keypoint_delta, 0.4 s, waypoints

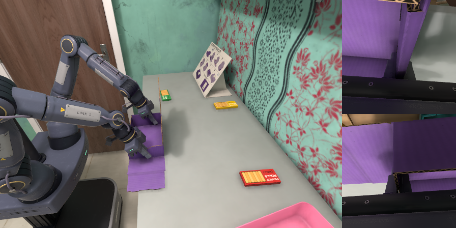R -123 579 523, 47 88 4, -10 0 100, 3. L -109 577 751, 44 90 4, -10 0 100, 9. Base. Camera 1402, -3 58 81, 100 4 0

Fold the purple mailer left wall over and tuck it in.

R500501499499499505500499496 L486515499525485499524486508 B500500500
